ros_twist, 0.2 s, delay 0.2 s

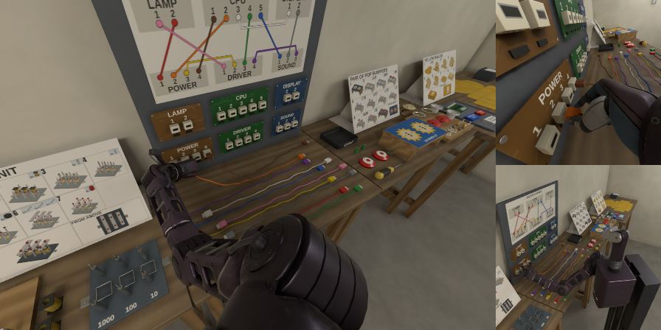R 539 -489 970, 59 -51 -62, -67 -75 -2, 6, tips 10 27 104, 13 52 106, 6 38 53, -9 37 47, -18 35 42. Base. Head -65 43. Camera 84 -75 1496, 31 -66 -68, -90 -43 0

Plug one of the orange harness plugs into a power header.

twist: {linear: {x: 0.008, y: -0.005, z: -0.010}, angular: {x: -0.09, y: -0.21, z: -0.04}}
gripper: {position: 0.000}
thumb: {thumb_x: 0.000, thumb_y: 0.000, thumb_z: 0.000}
index: {index_x: 0.000, index_y: 0.000, index_z: 0.000}
middle: {middle_x: 0.000, middle_y: 0.000, middle_z: 0.000}
ring: {ring_x: 0.000, ring_y: 0.000, ring_z: 0.000}
little: {little_x: 0.000, little_y: 0.000, little_z: 0.000}
cmd_vel: {linear: {x: 0.000, y: 0.000}, angular: {z: 0.00}}
head: {pan: 0.00, tilt: 0.00}
